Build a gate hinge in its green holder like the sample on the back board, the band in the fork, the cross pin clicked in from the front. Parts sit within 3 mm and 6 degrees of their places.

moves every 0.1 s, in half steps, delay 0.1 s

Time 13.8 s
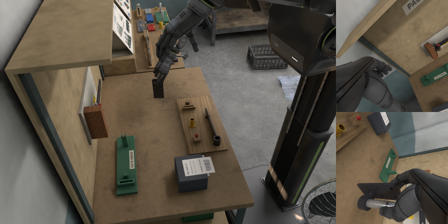C542 R480689512450586508484500401035t514515604i521563605m507563605r491536547l482535543e553619578 L501593407500600500596500528081t513510603i518411604m503410605r489410602l476412586e589553373

B502500531
B502500544
B503500555
B503500564
B504501569
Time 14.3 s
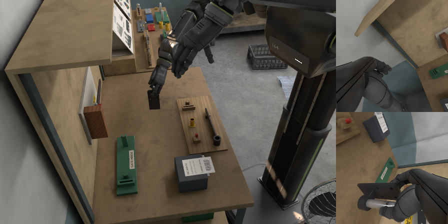C542 R474689488450586500500500400035t514515604i521563605m507563605r491536547l482535543e538619567 L511593388500600500591500542081t513510603i518411604m503410605r489410602l476412586e601553368

B504501572
Rt506545478 B504500573
B503500571
B503501565
B503501557
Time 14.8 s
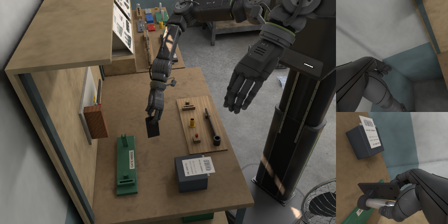C542 R474689445452586487527500404035t515515605i521563605m507563605r491536547l482535543e514619539 L537593358500600500576500565081t513510603i518411604m503410605r489410602l476412586e628553363

R507494501500500500500 B503500547
B502500534
R503496503 B501500520
hold
hold
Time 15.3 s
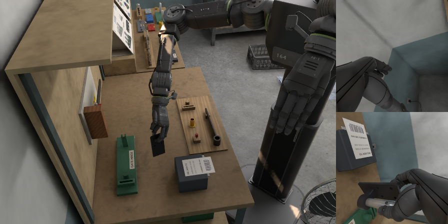C542 R478689424454587481539501408035t516515605i521563605m507562605r491536547l482535543e504619519 L552593346500600500567500574081t513510603i518411604m503410605r489410602l476412586e644553364

hold
Rt502546478
hold
hold
hold
